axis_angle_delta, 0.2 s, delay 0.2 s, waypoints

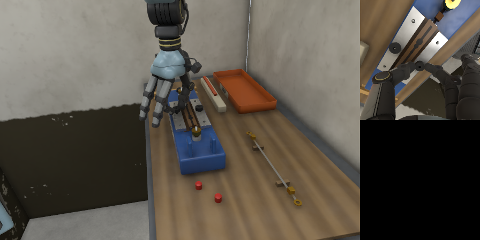R 642 26 106, 0 0 -100, -100 1 0, 20, tips 0 -23 175, 30 103 173, 0 20 177, -30 103 173. Camera 193 -494 455, 57 65 -50, 72 -69 -7

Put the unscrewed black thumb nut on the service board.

position: 0.0 0.0 0.5; rotation: -0.01 -0.06 1.00 4.7; gripper: 0.6; thumb: 0.0 1.0 -0.3; index: 0.0 -0.3 0.2; middle: 0.0 -1.5 -0.6; ring: 0.0 -0.4 0.2
